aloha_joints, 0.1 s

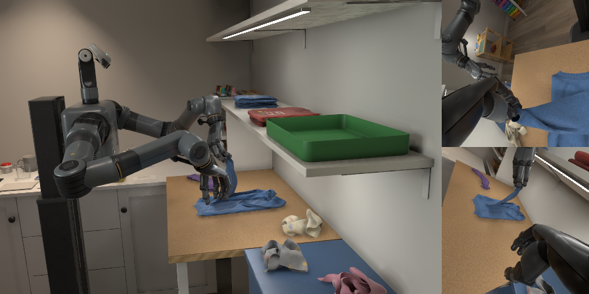R joints -11 73 16 122 93 -69 -23, 469 -363 1003, -1 0 -100, 70 72 0, 37, tips 17 20 124, 26 73 125, 6 73 125, -15 73 121. L joints 60 23 -41 101 69 -87 -59, 556 -88 1070, 50 -3 -86, 50 83 26, 0, tips 11 -50 121, 24 -57 126, 6 -66 123, -13 -55 121. Torso joints 682. Base. Camera 320 -1634 1463, 14 97 -22, 99 -15 -4
[1.055, 0.393, -0.711, 1.769, 1.206, -1.519, -1.025, 0.00, 0.011, -0.050, 0.121, 0.024, -0.057, 0.126, 0.006, -0.066, 0.123, -0.013, -0.055, 0.121, -0.193, 1.273, 0.272, 2.127, 1.616, -1.196, -0.408, 0.38, 0.017, 0.020, 0.124, 0.026, 0.073, 0.125, 0.006, 0.073, 0.125, -0.015, 0.073, 0.121, 0.682, 0.000, 0.000, 0.000]

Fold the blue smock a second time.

[1.073, 0.370, -0.726, 1.736, 1.214, -1.516, -1.055, 0.00, 0.021, -0.075, 0.108, 0.022, -0.032, 0.115, 0.006, -0.062, 0.122, -0.013, -0.055, 0.121, -0.193, 1.272, 0.271, 2.127, 1.617, -1.196, -0.408, 0.38, 0.017, 0.020, 0.123, 0.026, 0.073, 0.125, 0.006, 0.073, 0.124, -0.015, 0.073, 0.121, 0.682, 0.000, 0.000, 0.000]
